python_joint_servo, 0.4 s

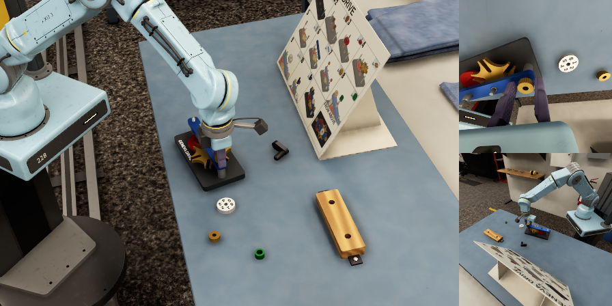R joints -22 50 -25 80 5 65 102, 659 76 77, -1 0 -100, 78 -63 0, 31. Torso joints 536. Camera 1344 -786 1064, -46 60 -66, 83 56 -7
arm.servo_j([-0.380, 0.868, -0.445, 1.397, 0.094, 1.141, 1.781])
arm.gripper.move(0.031)
torso.move(0.536)

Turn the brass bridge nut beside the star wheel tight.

arm.servo_j([-0.259, 0.844, -0.193, 1.370, -0.121, 1.112, 1.032])
